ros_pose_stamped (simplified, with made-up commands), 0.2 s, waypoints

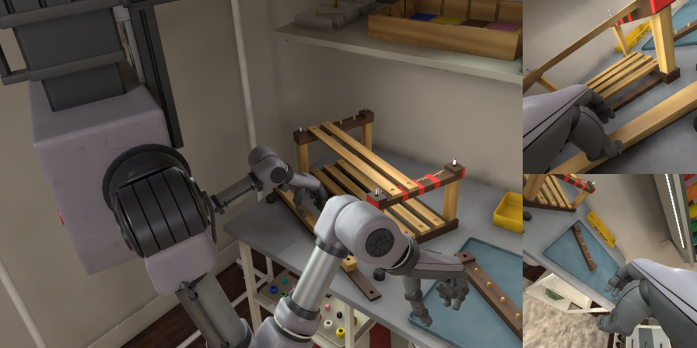R 421 -341 273, 7 -37 -93, 98 18 0, 42, tips 15 18 124, 23 75 126, 5 75 126, -11 40 66, -27 38 59. L 497 244 69, 6 -10 -99, -100 1 -6, 39, tips 15 -20 124, 23 -73 126, 5 -73 125, -13 -74 122, -34 -74 110. Base. Camera -13 -759 924, 29 79 -54, 91 -41 -11
right_pose: {position: {x: 0.4209, y: -0.3414, z: 0.2729}, orientation: {x: 0.629, y: 0.754, z: -0.120, w: 0.148}}
right_gripper: {position: 0.0421}
right_thumb: {thumb_x: 0.0146, thumb_y: 0.0182, thumb_z: 0.1244}
right_index: {index_x: 0.0230, index_y: 0.0752, index_z: 0.1257}
right_middle: {middle_x: 0.0050, middle_y: 0.0753, middle_z: 0.1258}
right_ring: {ring_x: -0.0113, ring_y: 0.0400, ring_z: 0.0660}
right_little: {little_x: -0.0270, little_y: 0.0376, little_z: 0.0592}
left_pose: {position: {x: 0.4970, y: 0.2440, z: 0.0689}, orientation: {x: 0.702, y: -0.710, z: 0.056, w: 0.014}}
left_gripper: {position: 0.0388}
left_thumb: {thumb_x: 0.0149, thumb_y: -0.0197, thumb_z: 0.1244}
left_index: {index_x: 0.0229, index_y: -0.0735, index_z: 0.1258}
left_middle: {middle_x: 0.0050, middle_y: -0.0735, middle_z: 0.1254}
left_ring: {ring_x: -0.0131, ring_y: -0.0735, ring_z: 0.1218}
left_little: {little_x: -0.0337, little_y: -0.0740, little_z: 0.1096}
base: {forward: 0.0000, left: 0.0000, turn_left: 0.000}

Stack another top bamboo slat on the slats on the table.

right_pose: {position: {x: 0.4218, y: -0.3412, z: 0.2730}, orientation: {x: 0.628, y: 0.755, z: -0.117, w: 0.146}}
right_gripper: {position: 0.0429}
right_thumb: {thumb_x: 0.0147, thumb_y: 0.0172, thumb_z: 0.1244}
right_index: {index_x: 0.0235, index_y: 0.0752, index_z: 0.1257}
right_ring: {ring_x: -0.0114, ring_y: 0.0404, ring_z: 0.0662}
right_little: {little_x: -0.0274, little_y: 0.0379, little_z: 0.0595}
left_pose: {position: {x: 0.5090, y: 0.2441, z: 0.1080}, orientation: {x: 0.702, y: -0.710, z: 0.052, w: 0.017}}
left_gripper: {position: 0.0351}
left_thumb: {thumb_x: 0.0149, thumb_y: -0.0217, thumb_z: 0.1244}
left_index: {index_x: 0.0228, index_y: -0.0715, index_z: 0.1258}
left_middle: {middle_x: 0.0050, middle_y: -0.0715, middle_z: 0.1254}
left_ring: {ring_x: -0.0131, ring_y: -0.0725, ring_z: 0.1218}
left_little: {little_x: -0.0337, little_y: -0.0730, little_z: 0.1096}
base: {forward: 0.0001, left: 0.0002, turn_left: 0.000}
